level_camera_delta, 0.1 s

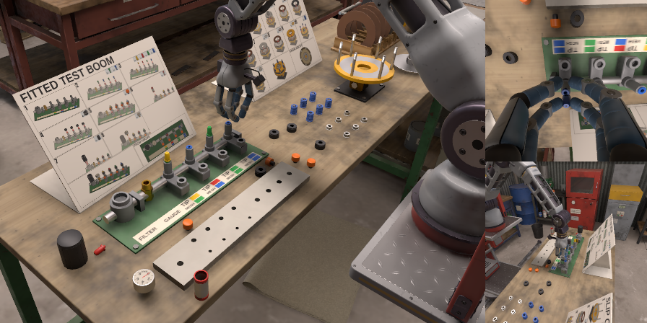R -1 649 1059, 0 100 -1, -63 -1 -77, 6, tips 18 -11 146, 18 11 146, -18 12 147, -18 -13 147. Base. Camera 1576, 2 61 79, 100 -3 0

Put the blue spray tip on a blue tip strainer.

R501500501500500500501t500500500i500501500m500497499r500504498 B500500500
